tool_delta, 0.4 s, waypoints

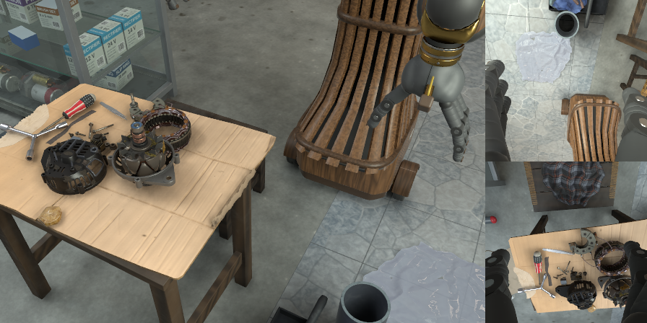R -245 486 1124, 0 100 0, 88 0 -48, 126, tips 0 -76 145, 23 101 130, 0 74 147, -23 101 130. L 288 520 631, 0 100 0, -88 0 48, 126, tips 0 76 145, 23 -74 147, 0 -74 147, -23 -74 147. Camera 1242, -1 68 74, 100 2 0

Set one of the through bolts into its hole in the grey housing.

R479496493499500497483t500512500i500501499m500488500r500501499 L500500500
